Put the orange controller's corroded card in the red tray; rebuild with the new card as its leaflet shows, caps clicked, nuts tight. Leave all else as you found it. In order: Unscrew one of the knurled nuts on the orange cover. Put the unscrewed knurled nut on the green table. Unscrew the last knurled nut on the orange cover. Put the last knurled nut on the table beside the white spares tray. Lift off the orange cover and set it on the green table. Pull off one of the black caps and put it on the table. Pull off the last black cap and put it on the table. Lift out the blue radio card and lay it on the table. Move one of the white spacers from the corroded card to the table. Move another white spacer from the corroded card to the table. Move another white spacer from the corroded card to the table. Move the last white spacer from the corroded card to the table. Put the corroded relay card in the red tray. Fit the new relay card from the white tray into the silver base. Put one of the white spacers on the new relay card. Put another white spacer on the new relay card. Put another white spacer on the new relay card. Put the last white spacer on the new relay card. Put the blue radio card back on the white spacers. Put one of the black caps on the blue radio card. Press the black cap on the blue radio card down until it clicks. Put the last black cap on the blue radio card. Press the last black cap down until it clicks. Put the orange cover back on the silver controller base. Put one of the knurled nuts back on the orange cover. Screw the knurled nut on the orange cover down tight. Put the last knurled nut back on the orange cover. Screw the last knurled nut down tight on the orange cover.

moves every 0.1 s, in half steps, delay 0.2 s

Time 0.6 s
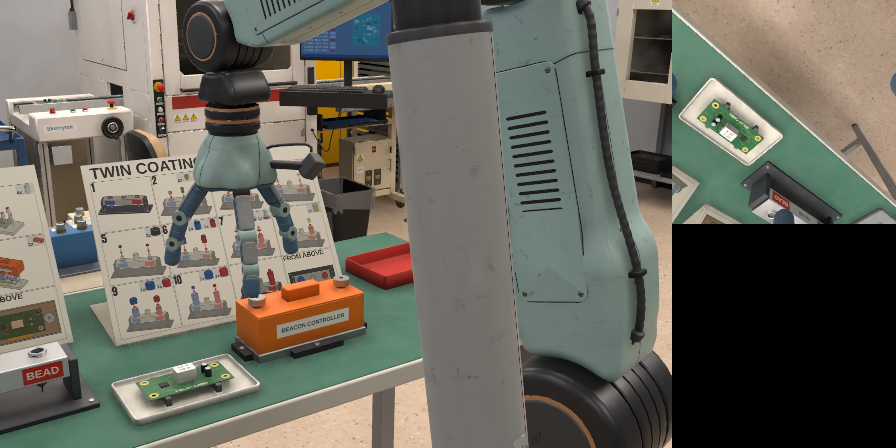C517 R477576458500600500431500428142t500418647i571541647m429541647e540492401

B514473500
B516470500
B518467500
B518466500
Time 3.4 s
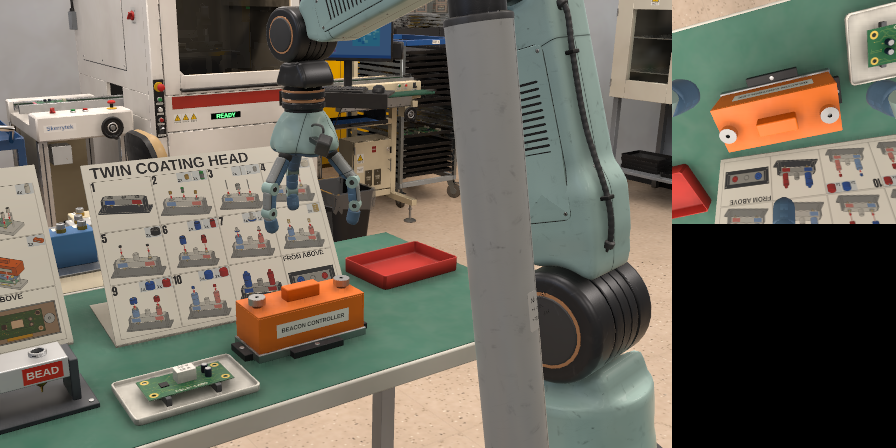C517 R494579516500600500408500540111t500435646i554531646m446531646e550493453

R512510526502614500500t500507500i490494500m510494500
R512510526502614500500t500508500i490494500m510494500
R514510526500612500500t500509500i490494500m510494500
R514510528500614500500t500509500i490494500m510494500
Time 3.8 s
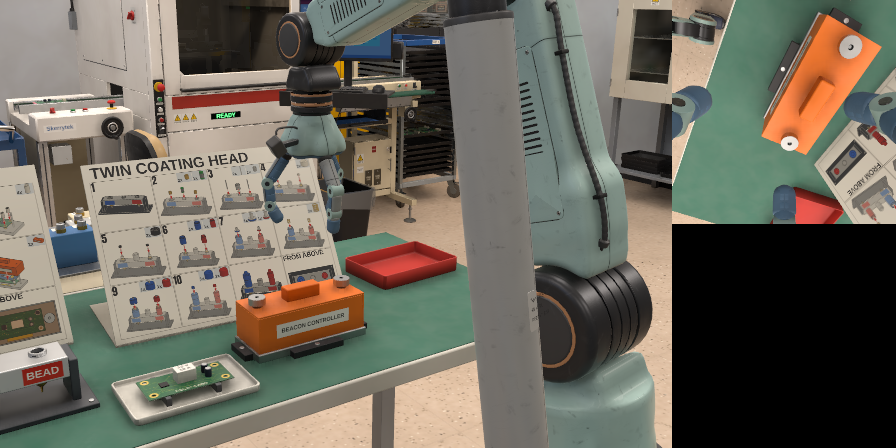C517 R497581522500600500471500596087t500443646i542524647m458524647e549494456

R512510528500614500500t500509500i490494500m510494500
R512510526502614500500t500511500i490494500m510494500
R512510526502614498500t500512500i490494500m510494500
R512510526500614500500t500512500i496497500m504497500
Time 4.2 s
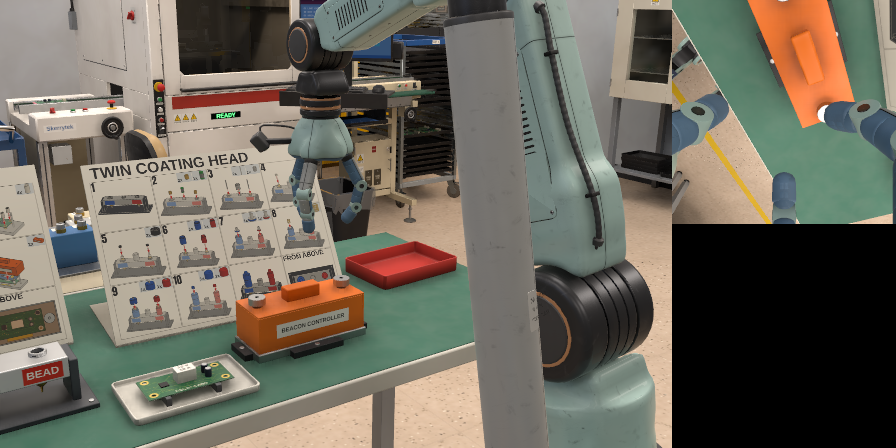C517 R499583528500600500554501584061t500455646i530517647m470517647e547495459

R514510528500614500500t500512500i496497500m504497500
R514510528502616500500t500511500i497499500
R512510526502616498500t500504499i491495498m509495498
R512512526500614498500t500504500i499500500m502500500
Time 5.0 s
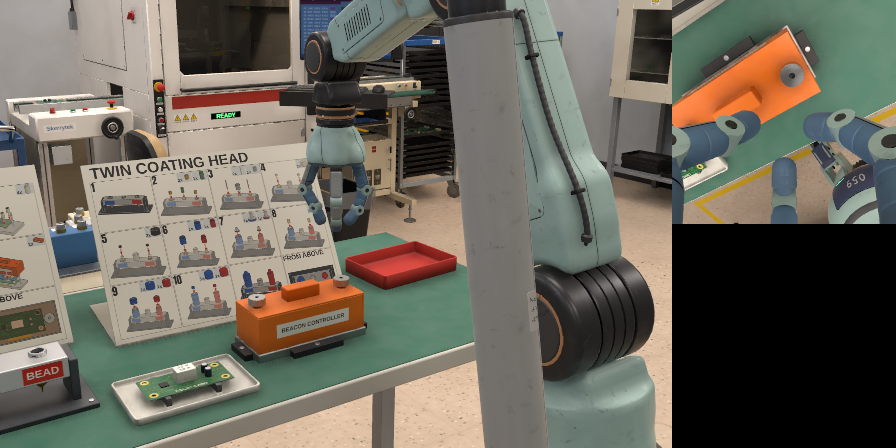C517 R505589539500600500576500435023t500478644i516509644m485509644e545498467

hold
hold
R502540504500504498500
R504582508500510498500
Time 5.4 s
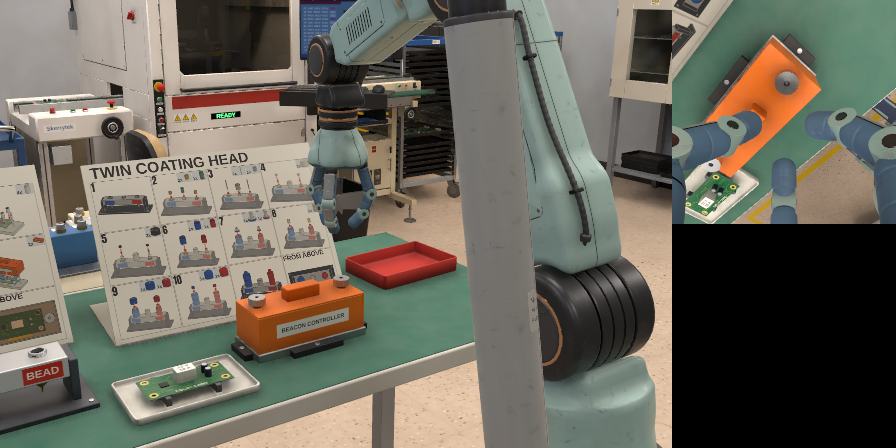C517 R505589540500600500569500428035t500474646i522513647m478512647e545498467

R504602510500512500500
R504596510500512500500
R504568504
R502538500
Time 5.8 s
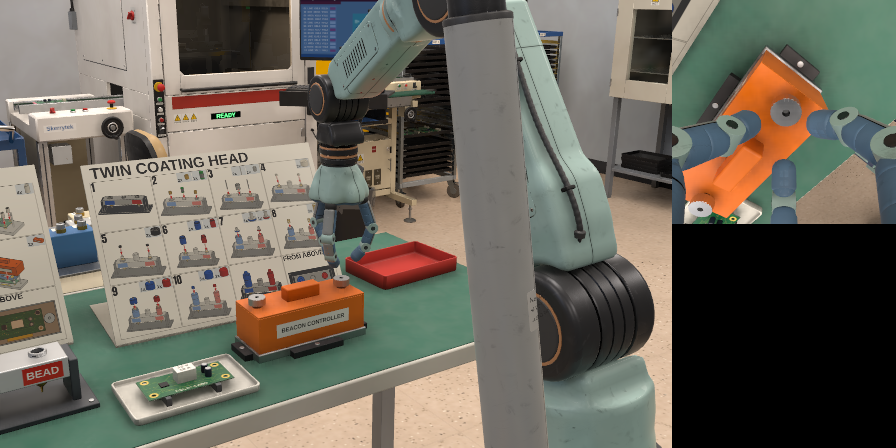C517 R506608542501600500563499422036t500474646i523513647m478513647e541503475

R500514500
hold
hold
hold
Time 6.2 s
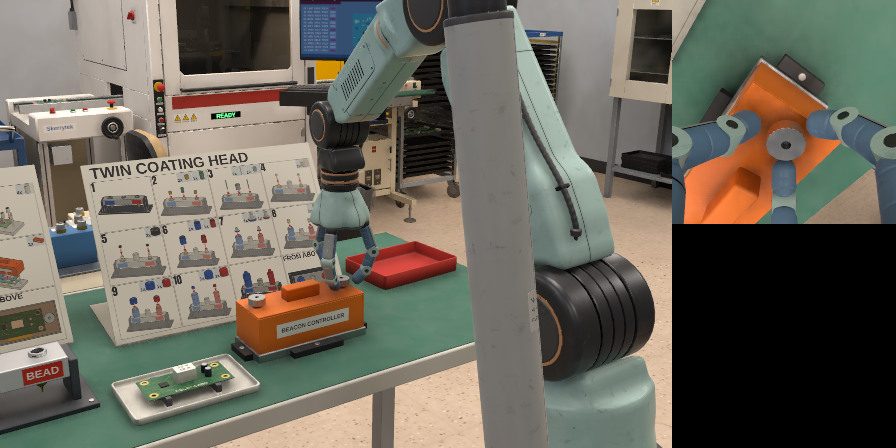C517 R506614542501600500562500422036t500474646i523513647m478513647e540504477

Rt500505500i495497500m505497500
hold
Rt500505500i495497500m505497500
Rt500505500i495498500m504498500
Rt500501500i497499499m503498499
Rt500504498i492496496m508495496
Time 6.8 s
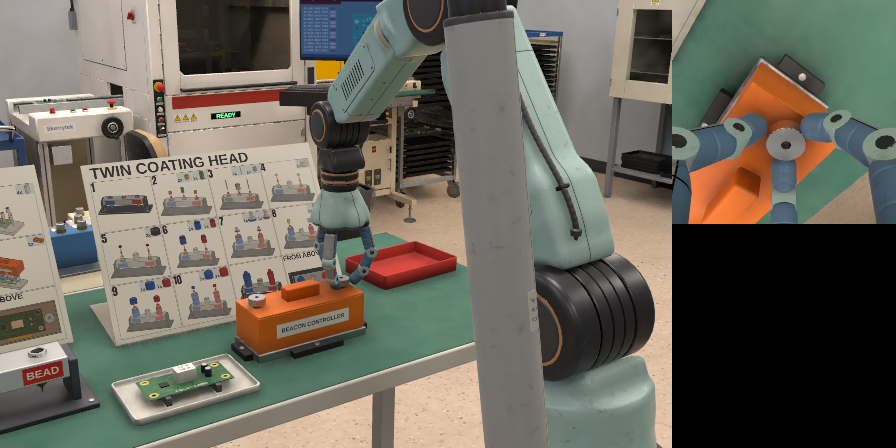C517 R506614542501600500562500422025t500479646i518510647m482510647e540504477

Rt500508495i487493492m514492492
Rt500511495i484491491m517491491
R500498500500496502500t500509496
R500498500500488502500
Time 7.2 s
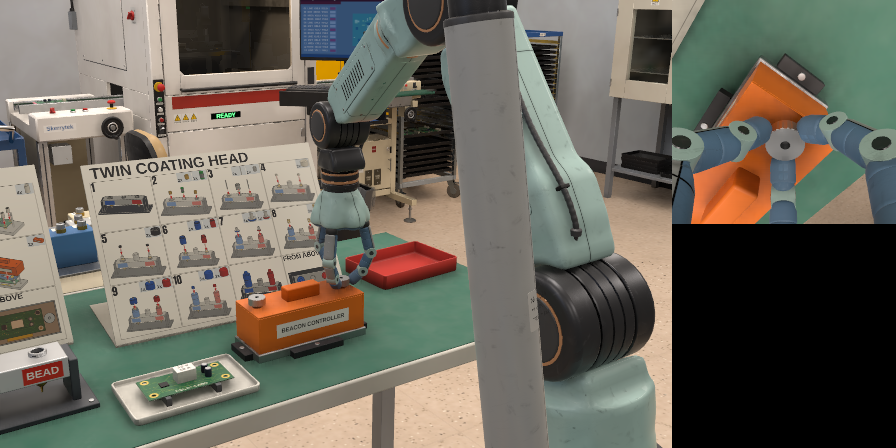C517 R506614542501600500562500422020t500483645i516509646m484509646e540504477

R500498500500458500500
R500498500500416500500
R500498500500390500500m516493491
R500498500500384502500
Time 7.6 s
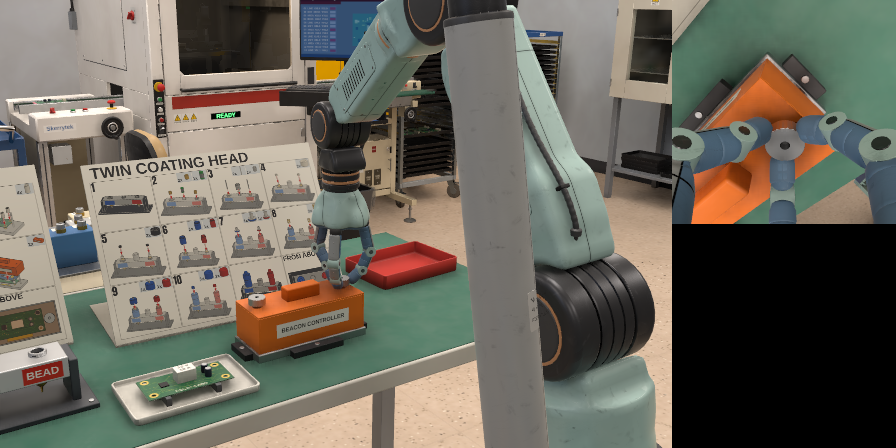C517 R506614542500600500585500448020t500483645i516509646m484508646e540504476

R500498500500382502500
R500498502500382500500
R500498502500382500500
R500498500500380500500
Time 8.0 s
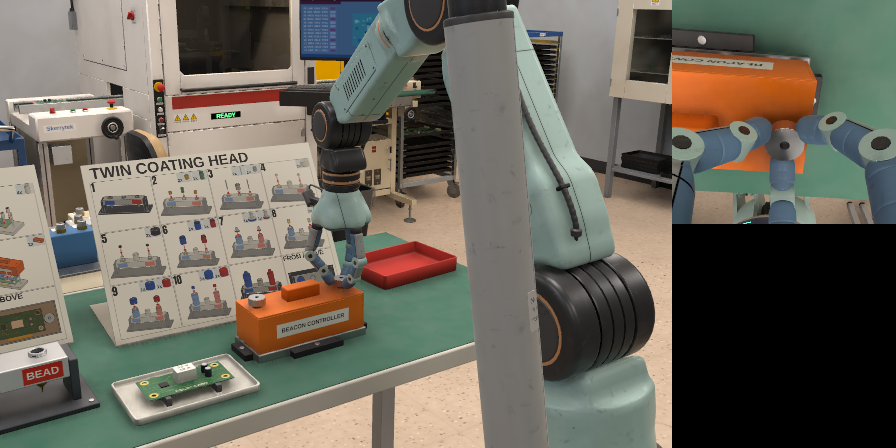C517 R507614542500600500595500533020t500482645i516509646m484508646e540504476

R500498500500382500500
R500498500498382500500
R500498500498380500500
R500498500500382500500i485493492m517494491
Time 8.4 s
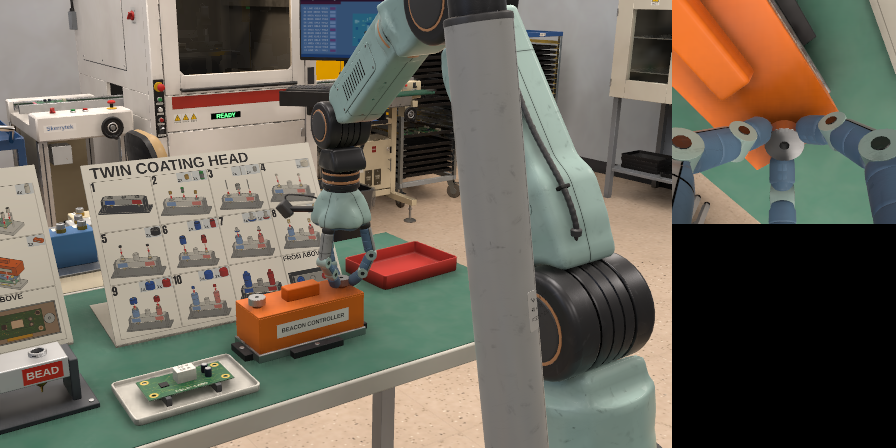C517 R507614542500600500533500594020t500482645i516508646m484508646e540504476

R500498500500380500500
R498498500500380500500
R498498500498382500500
R498498500498382500500
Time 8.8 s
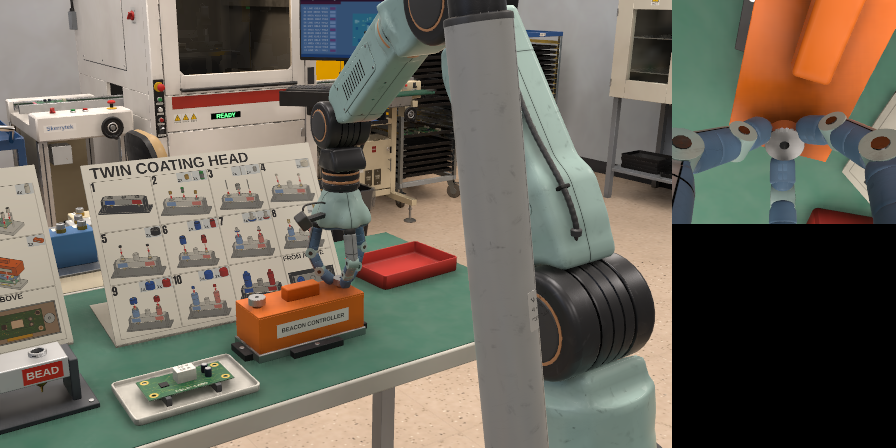C517 R507614542500600500447500585020t500482645i516509646m484508646e540504476

R498498500500380500500
R500498500500380500500
R500498500500380500500
R498498500500382500500
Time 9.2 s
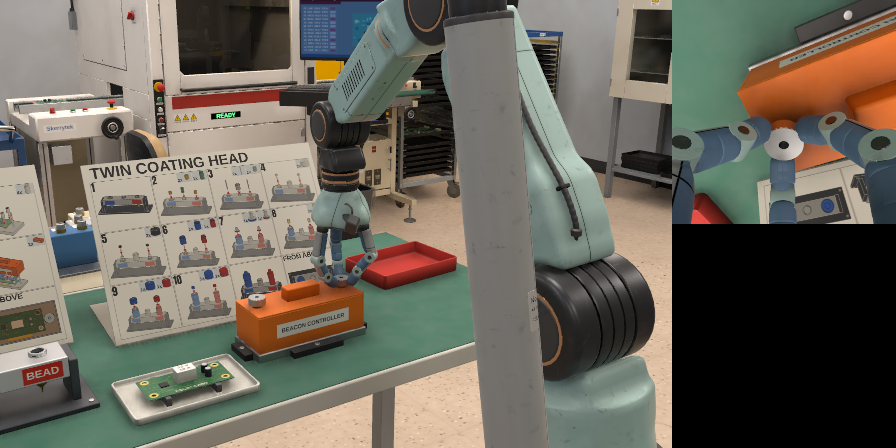C517 R507614542500600500401500510020t500482645i516508646m484508646e540504476

R498498500500380500500
R500498500498382500500
R500498500498382500500
R500498500500382500500
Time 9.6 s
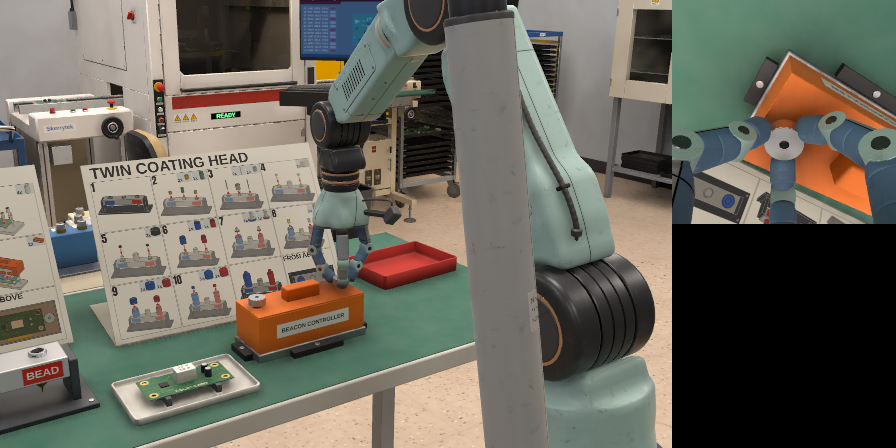C517 R507614542500600500430500429020t500482645i516508646m484508646e540504476

R500498500500382502500
R500498500500382500500
R500498500500408500500
R500498500500454500500
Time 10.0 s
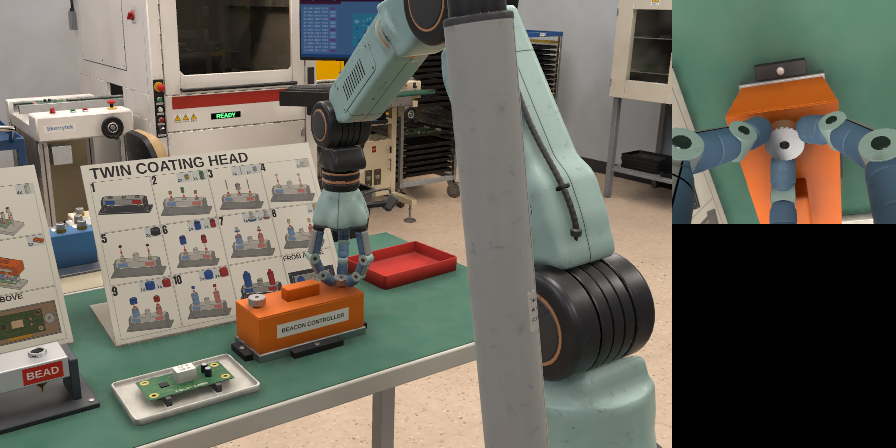C517 R507614542500600500511500401020t500482645i516509646m484508646e540504476

R500498500
hold
hold
hold
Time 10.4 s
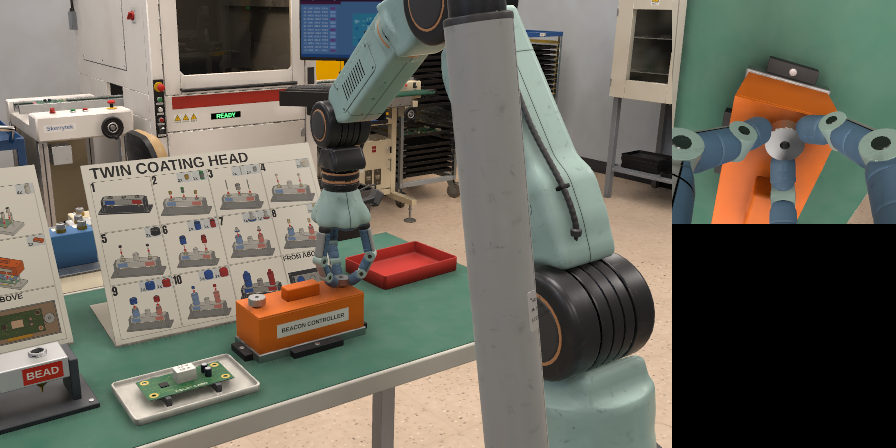C517 R507613542500600500531500405020t500482645i516509646m484508646e540504476

hold
R500496500
hold
Ri485494492m516495492
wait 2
R500496498500508500500t500505498i492497497m508497497
R500496498500522500500t500499500i500499500m500499500
R500496500500560500500t500498500i502501500m498501500
R500498500500598500500t500497500i502502500m497501500
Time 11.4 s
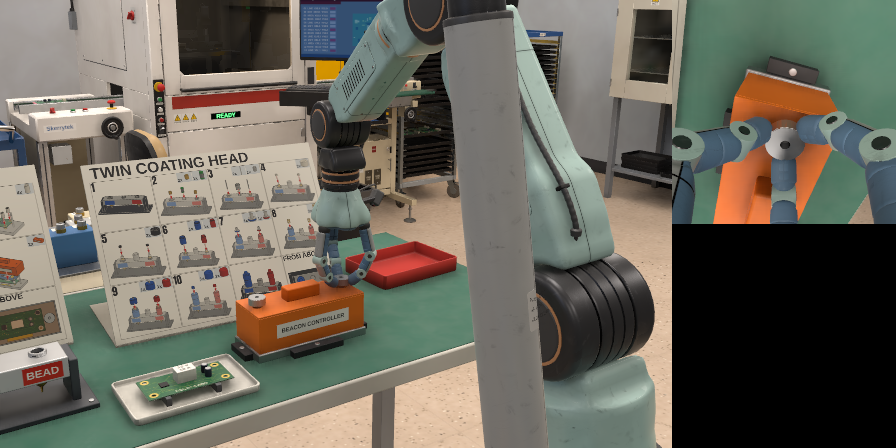C517 R506613542500600500526500404021t500482645i517509646m484509646e540504476

R500500500500614500500
R500500500500618500500
R500500500500618500500t500499500i501501500m499501500
R500500498500618500500m499501500
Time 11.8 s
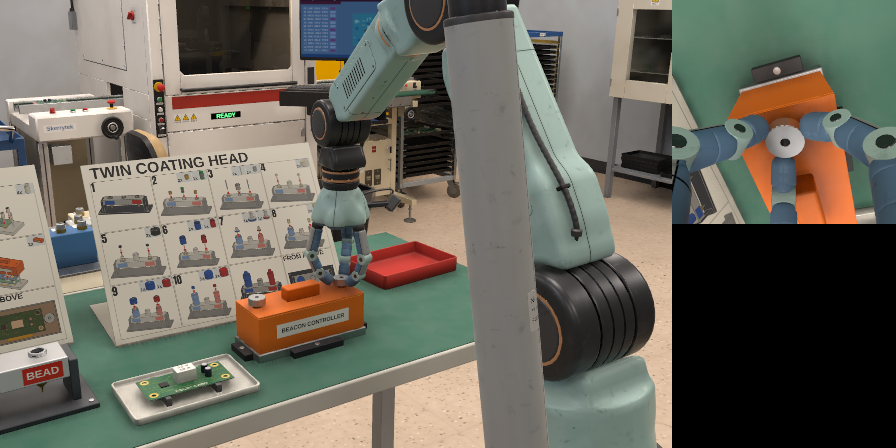C517 R506613542500600500456500410027t500479646i519510646m481510646e540504476

R500500498500618500500t500498501i501501500m499501500
R500500500500618500500m499501500
R500500502500620500500t500498501
R500500500500620500500
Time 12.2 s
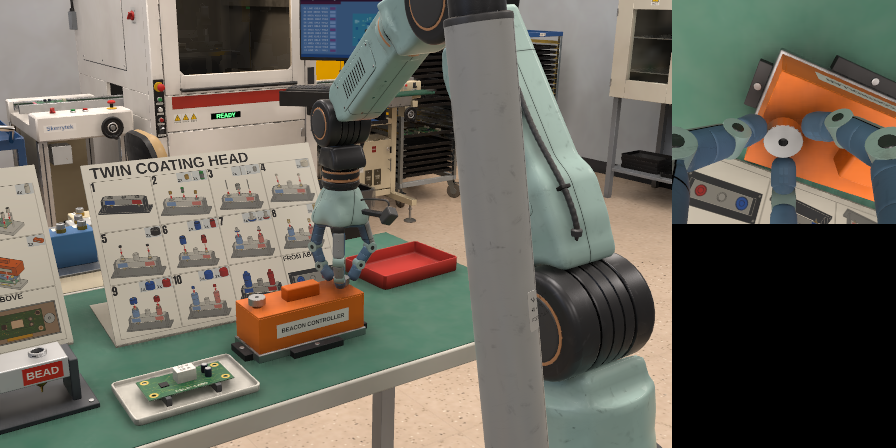C517 R506613542500600500402500478029t500478646i520511647m480511646e540504476

R500500500500618500500
R500500500500620500500
R500500500500618500500
R500500500500618500500
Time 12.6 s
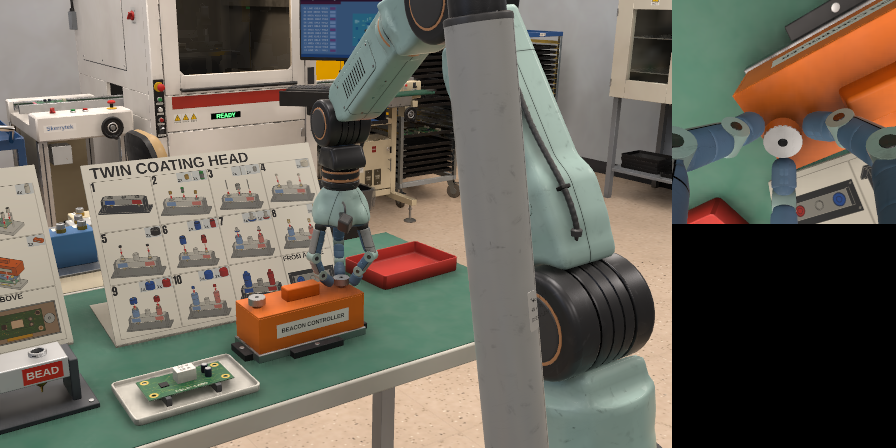C517 R506613542500600500423500564031t500476647i520511647m480512646e540504476

R500500500500620500500
R500500500500618500500
R500500500500618500500
R500500500500618500500
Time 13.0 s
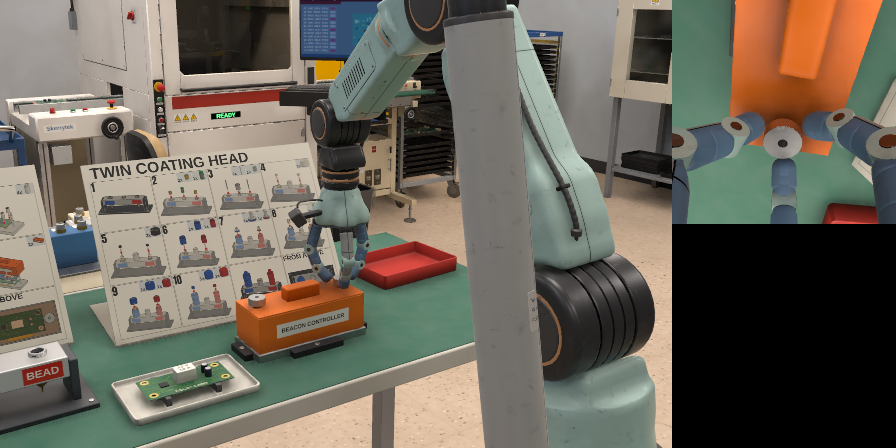C517 R506613542500600500502500600031t500476647i520511647m480512646e540504476

R500500500500620500500
R500500500500618500500
R500500500500618500500
R500500500502618498500
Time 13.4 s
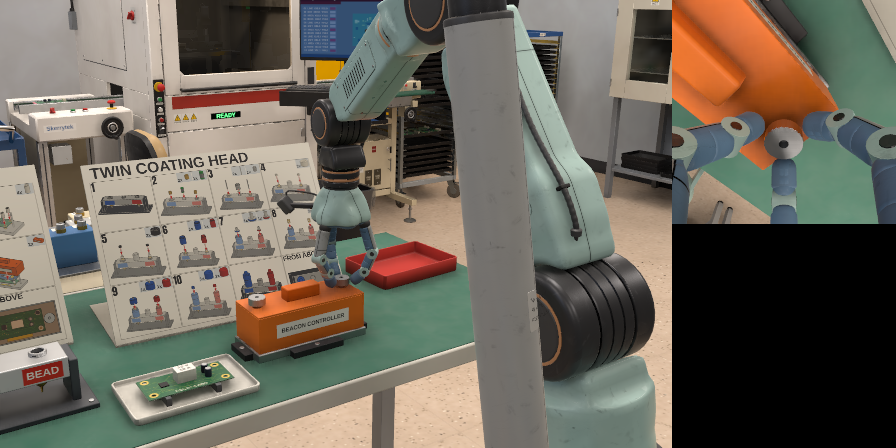C517 R506613542500600500579501561031t500476647i520511647m480512646e540504476

R500500500502618498500
R500500500500618500500
R500500500500620500500
R500500500500612500500
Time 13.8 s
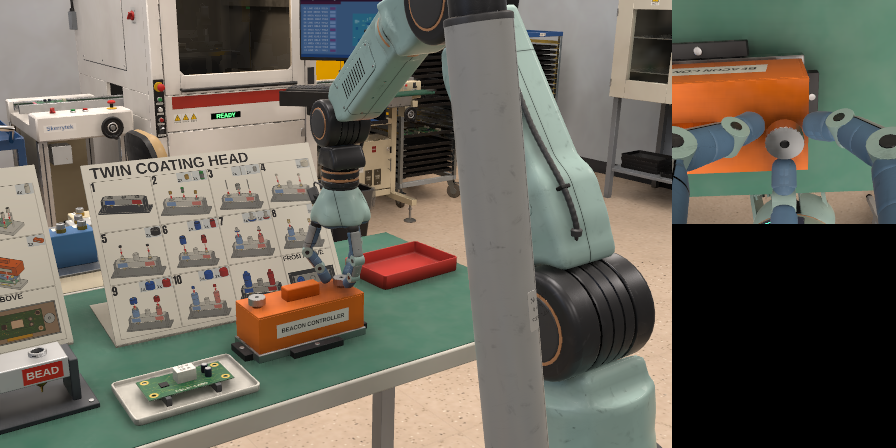C517 R506613542500600500597500477031t500476647i520511647m480512646e540504476

R500500498500570500500
R500500500500524500500
R500500500
hold
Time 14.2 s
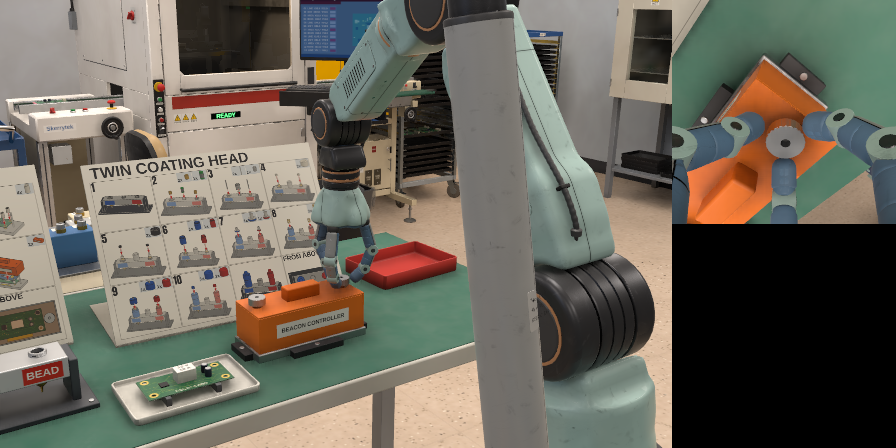C517 R506613542500600500563500423031t500476647i520511647m480512646e540504476

hold
hold
R500502500
hold
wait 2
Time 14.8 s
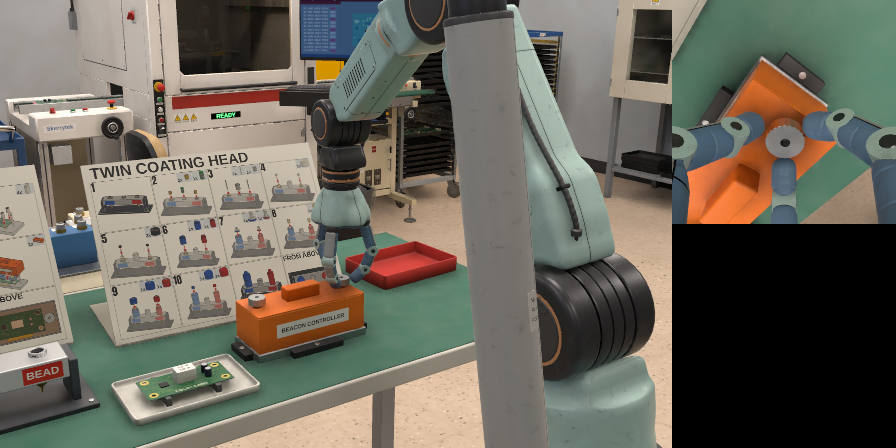C517 R506613542500600500563500423031t500476647i520511647m480512646e540504476

R500500500500498500500t500505500i496498500m504498500
R500502502500496500500
R500502502500492500500t500505500i496498500m504498500
R500500500500480500500t500501499i498499499m502499499
R500500500500442500500t500504497i493496496m506496496
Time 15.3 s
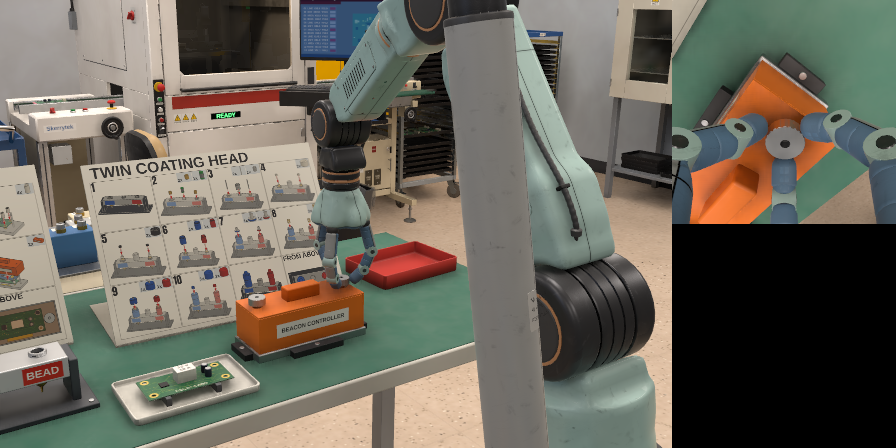C517 R507613542500600500565500424024t500481647i518510647m482510647e540504476

R500500500500404500500t500508496i488493494m512494494
R500500500500386500500t500510496i486491493m514493493
R500498500500382500500t500510495i486491492m516494492
R500498500500382500500
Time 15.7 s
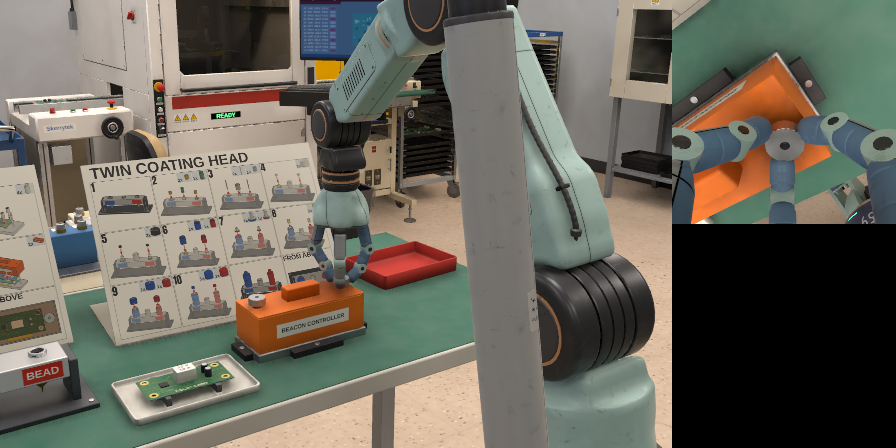C517 R506613542500600500594500467020t500483645i516510646m483508646e540504476

R500498500500382502500
R500498502500382502500
R500498502500380500500
R500498502500380500500
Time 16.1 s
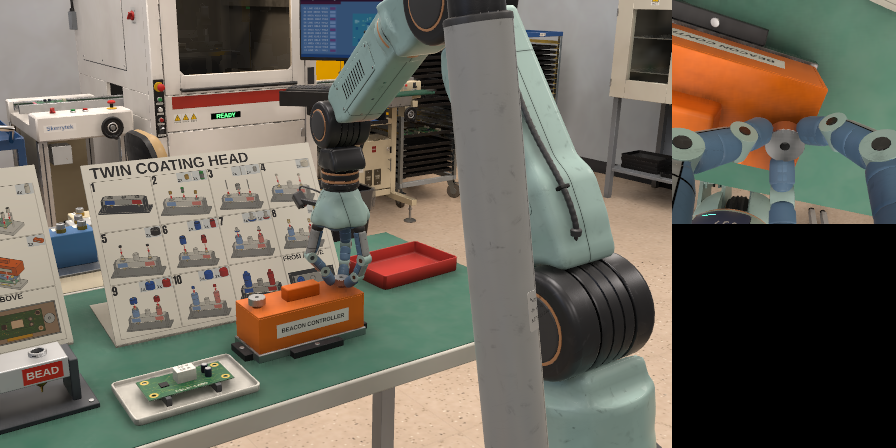C517 R506613542500600500585500553020t500483645i515509646m483508645e540504476

R500498502498380500500
R500498502500380500500
R500498502500380500500
R500498500500380500500
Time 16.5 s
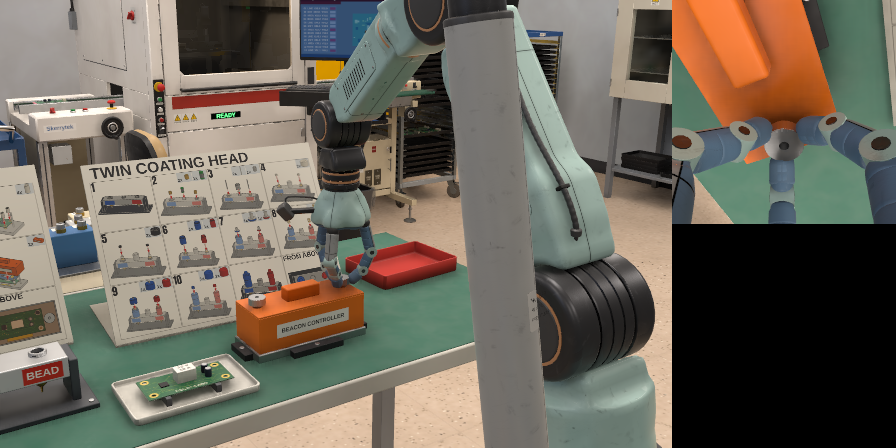C517 R507613542500600500511500599020t500482645i515509645m483508645e540504476

R500498500498382500500
R500498502498382500500i487492493m516496493
R500498502500380500500
R500498500500382500500
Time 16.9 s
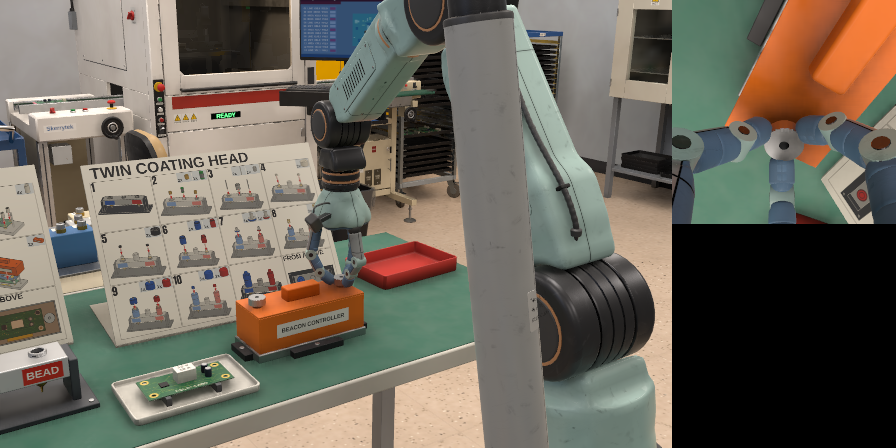C517 R507613542500600499429501571020t500482645i516508645m484508645e540504477

R498498500500380500500
R498498500500380500500
R500498500500382500500i485493492m514495493
R500498500500382500500
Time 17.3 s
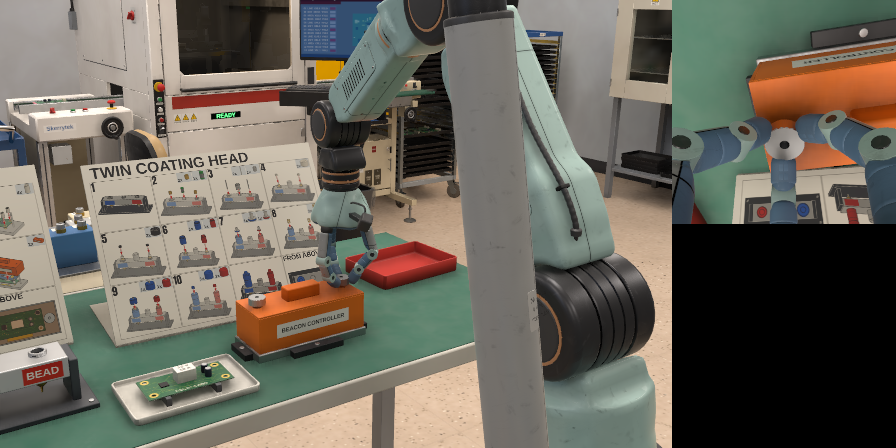C517 R507613542500600500401500488020t500482645i517508646m485509645e540504476

R500498500500380500500
R500498500500380500500
R500498500500382500500
R500498500500380500500
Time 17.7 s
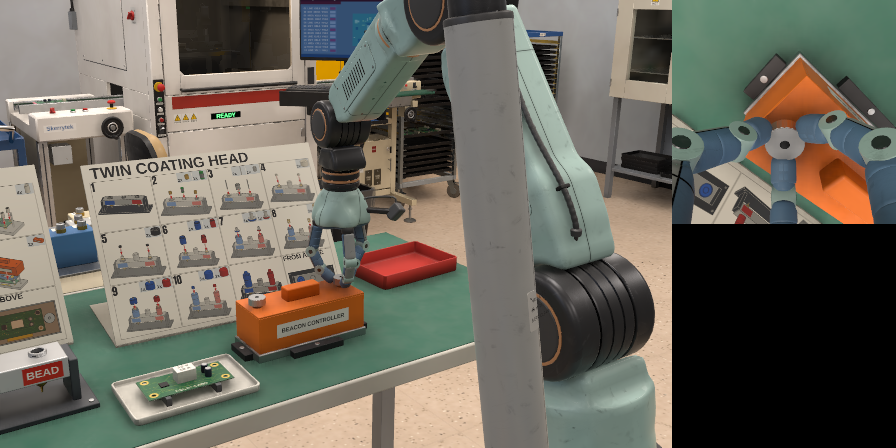C517 R507613542500600500447500415020t500483645i516508646m485509645e540504476

R500498500500390500500
R500498500500430500500
R500498500500476500500
R500498500500496500500
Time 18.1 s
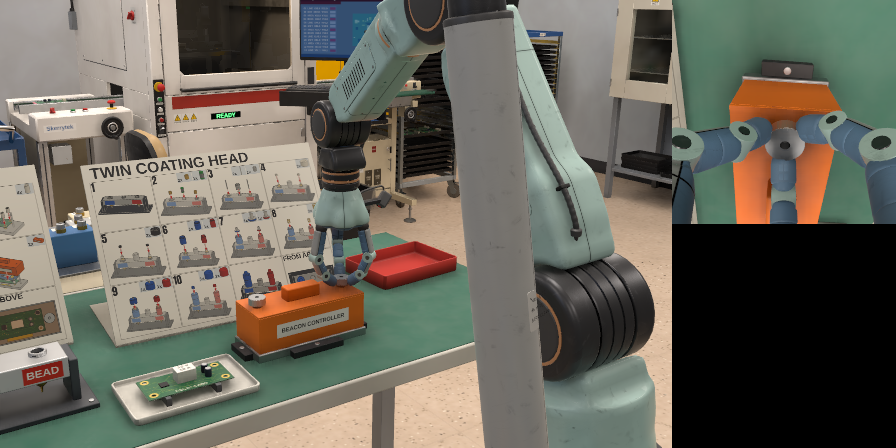C517 R506613542500600500526500404020t500483645i516508646m484509645e540504476

hold
R500498500500502500500t500507497i488495494m511496495
R500498500500508500500t500502499i496498498m504498498
R500498500500522500500t500499500i501500500m499500500
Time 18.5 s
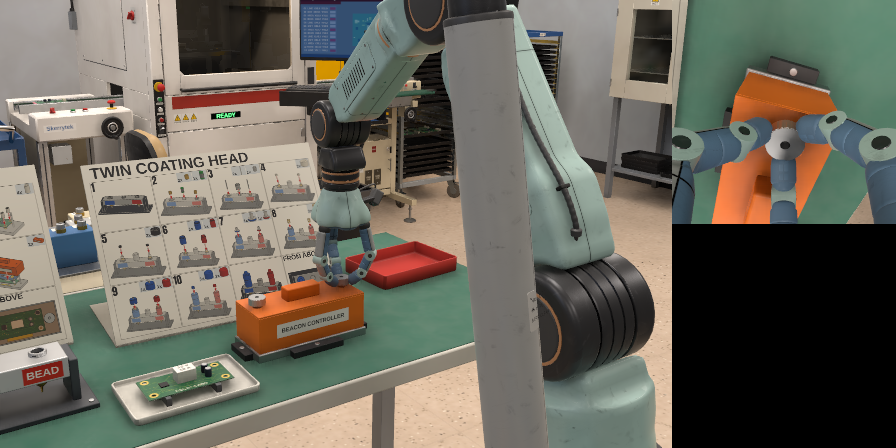C517 R506613542500600500531500405020t500483645i516508646m484509645e540504476

R500498500500560500500t500497500i502501500m498501500
R500498500500598500500m498501500
R500500500500616500500
R500502500500618500500
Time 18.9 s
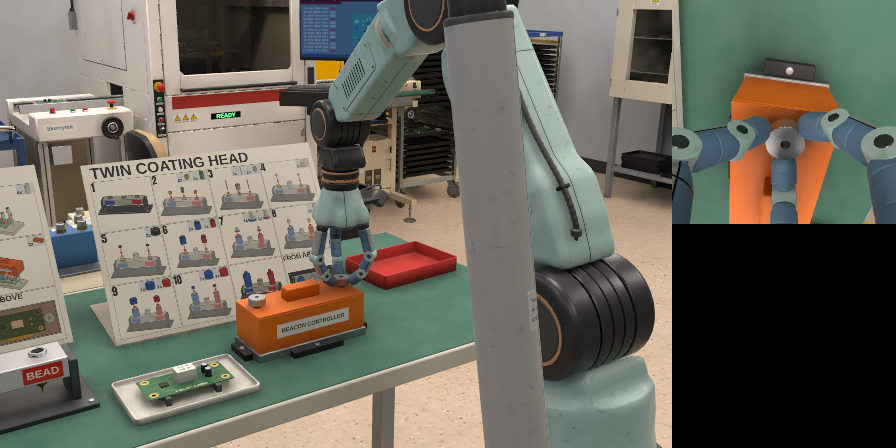C517 R506613542500600500499500400025t500480645i519509646m483510646e540504476

R500502500500620500500
R500500500500620500500
R500500500500620500500i501501500
R500500500500618500500m499500500
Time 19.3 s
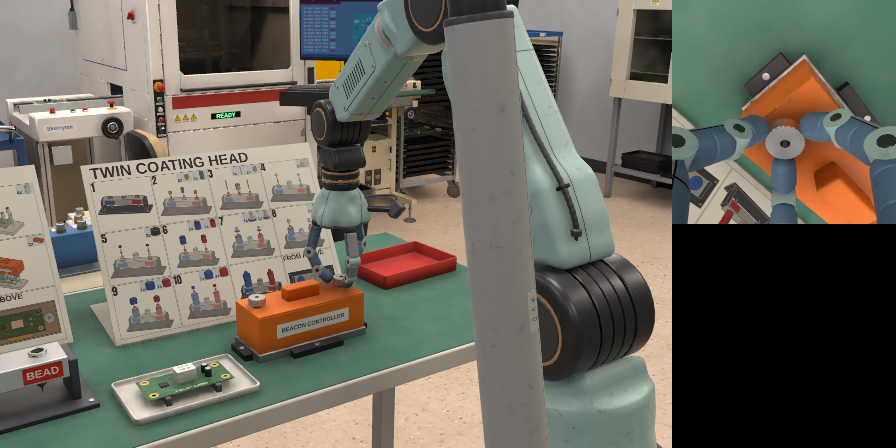C517 R506613542500600500421500438026t500479645i519510646m482510646e540504476

R500500500500620498500
R500500500500618500500
R500500500500620500500t500499500i500501500m499501500
R500500500500618500500t500499501
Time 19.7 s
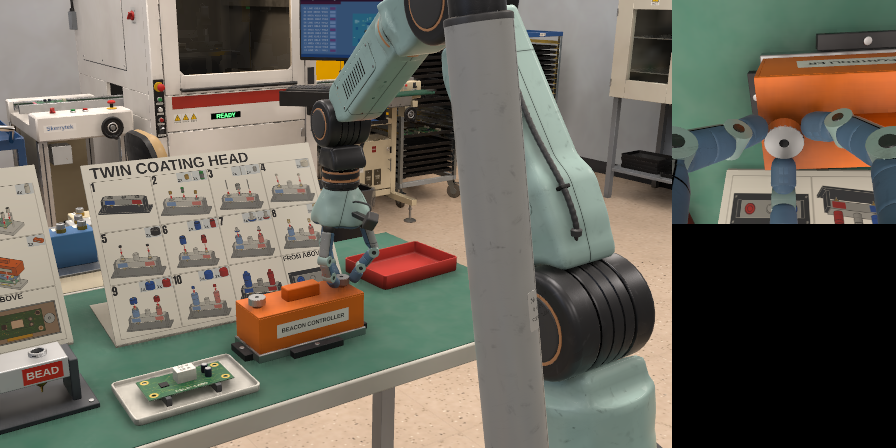C517 R506613542500600500403500523027t500479645i520510646m481510646e540504476

R500500500500618500500
R500500500500618500500t500498501
R500500500500618500500i501500500
R500500500500618500500
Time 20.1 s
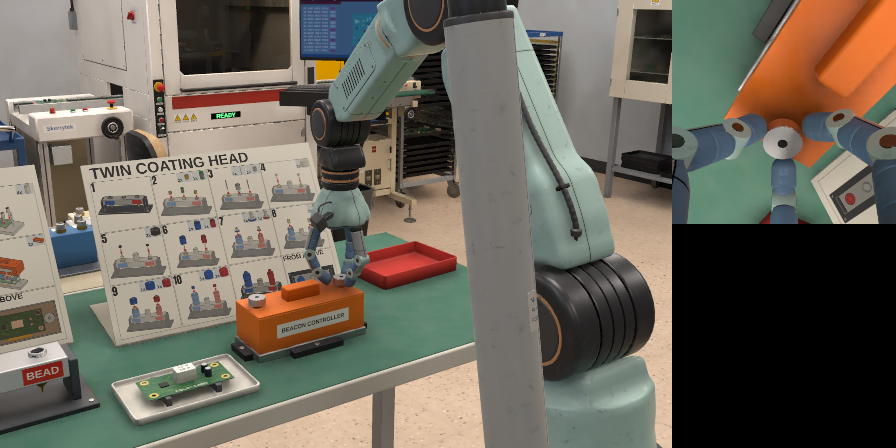C517 R507613542500600500458500591029t500478646i520511646m480511646e540504476

R500500500500618500500i501501500m499501500
R500500500502620500500
R500500500502620500500
R500500498500618500500
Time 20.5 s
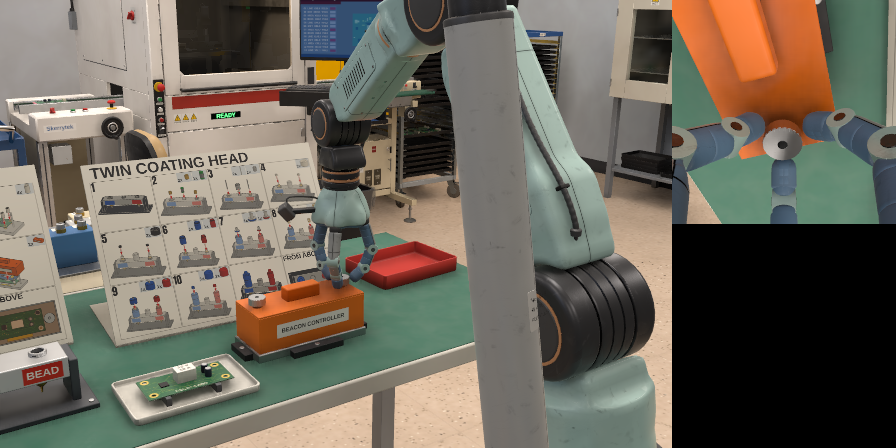C517 R506613542500600500545500590031t500477646i521512646m480512646e540504476

R500500500500618500500m500500501
R500500500500620500500
R500500500500620500500
R500500500500620500500
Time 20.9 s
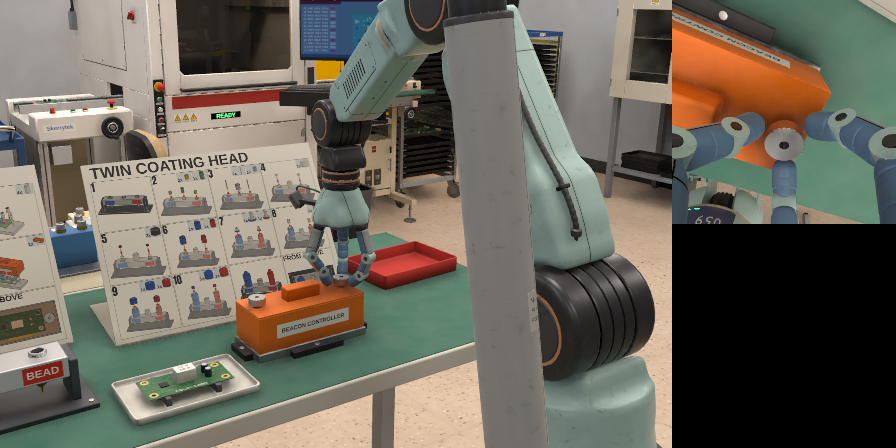C517 R506613542500600500598500521032t500477646i521512646m479512646e540504476

R500500500500618498500
R500500500500610498500
R500500500500568500500
hold
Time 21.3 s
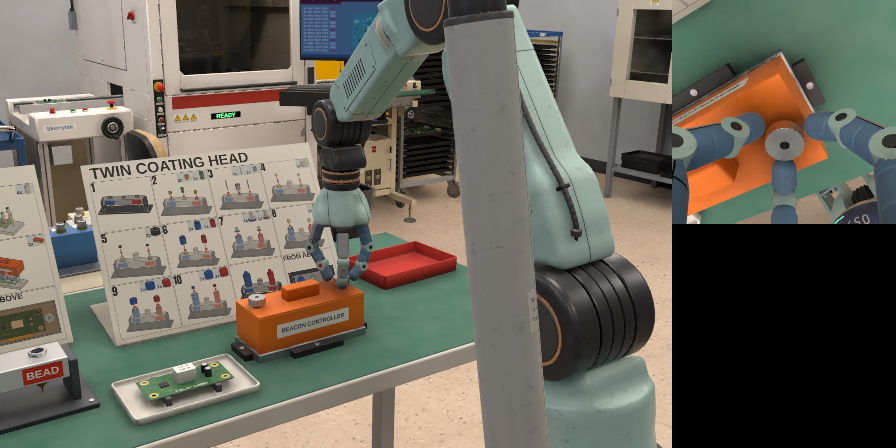C517 R507613542500600500577500437032t500477646i521512646m479512647e540504476

R500500500500504500500
hold
hold
R500500500500496500500t500504500i497498500m505497499
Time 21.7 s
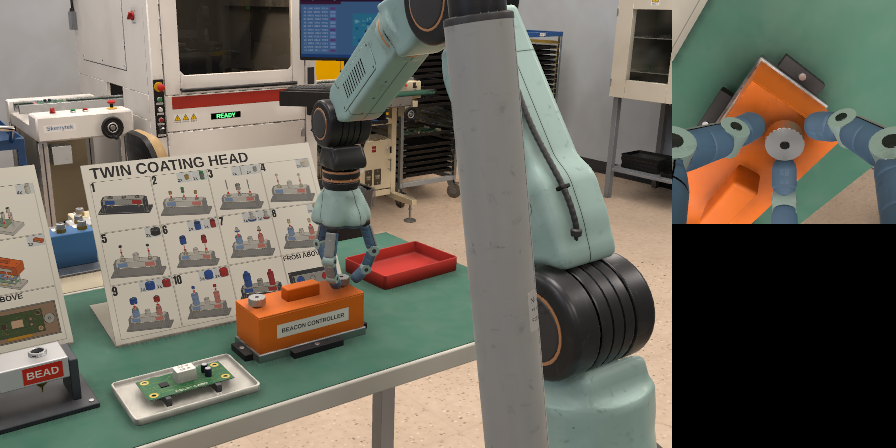C517 R507613542500600500563500422032t500477646i521512646m479512647e540504476

R500500500502494500500m505497499
R500500500502492500500t500504500i497498500m504497500
R500500500500480500500t500503500i497498500m500500501
R500500500500442500500t500501499i499499499m502499499
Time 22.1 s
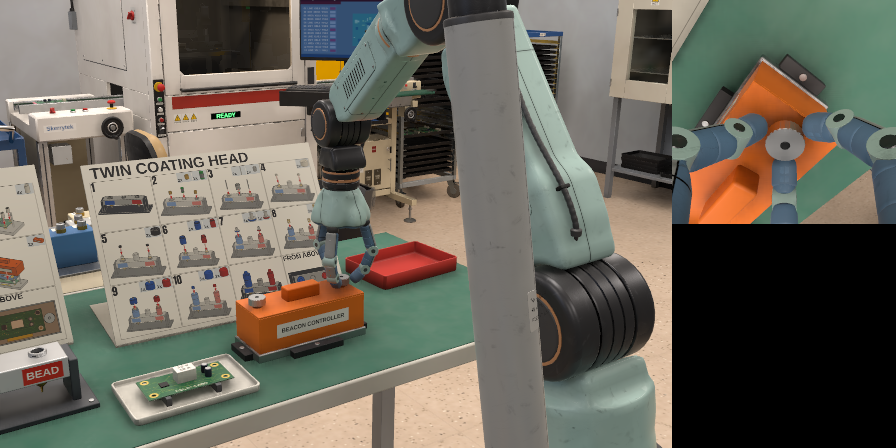C517 R506613542500600501565501424025t500480646i519511646m483510646e540504476

R500500500500404500500t500504498i495497498m506497497
R500498500500386500500t500507497i491495496m511494495
R500498500500380500500t500508497i489494495m513494494
R500498500500382500500t500509496i489493494m515494493
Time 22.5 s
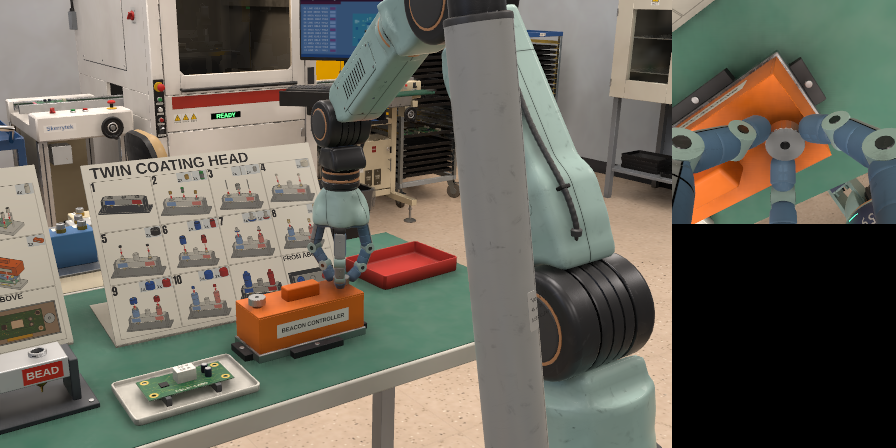C517 R506613542500600501594500467022t500482646i517510646m483509646e540504476

R502498502500382500500t500510495i488493493m516494491
R502498502500382500500i487492493m517493491
R500498502500382500500i487493493
R500498502498382500500
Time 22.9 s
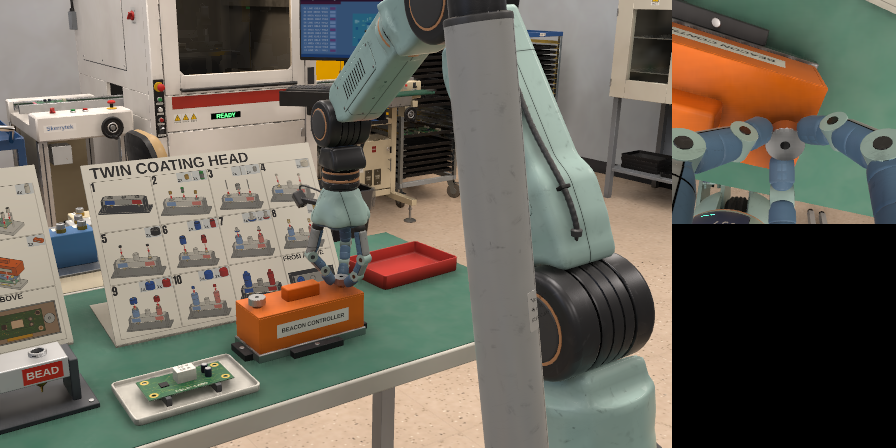C517 R507613542500600500585500553020t500483646i516509645m483508646e540504476

R500498502498380500500
R500498502500380500500
R500498502500380500500
R498498502500380500500
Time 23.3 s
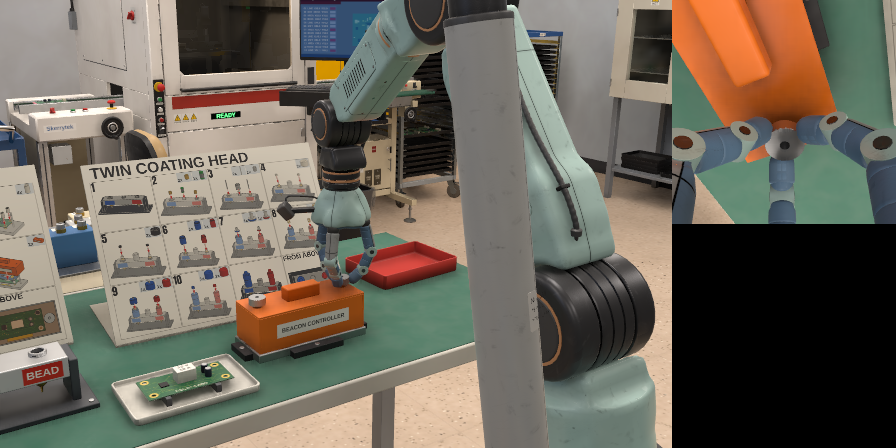C517 R507613542500600500511500599020t500483645i516509645m484508646e540504476

R498498502500380500500
R498498502500382500500m517495492
R498498500498382500500
R498498500498380500500
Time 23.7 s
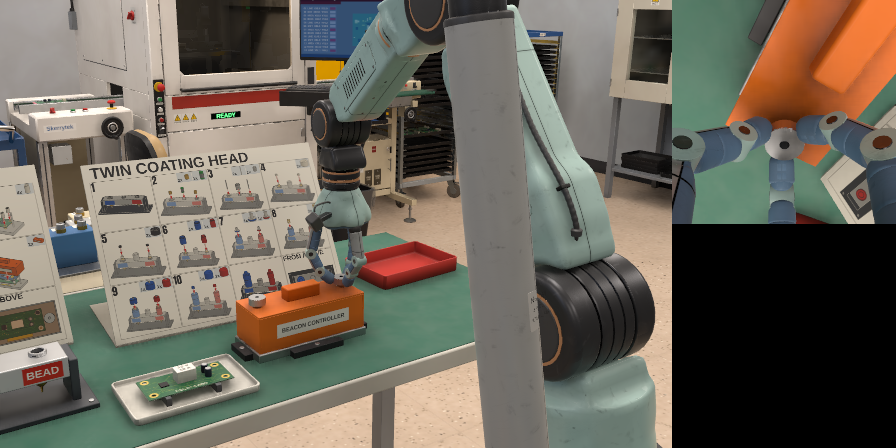C517 R507613542500600500429500570020t500482646i516508645m484508646e540504476

R498498500500382502500
R498498500500380502500
R498498500500382500500
R498498500500382500500
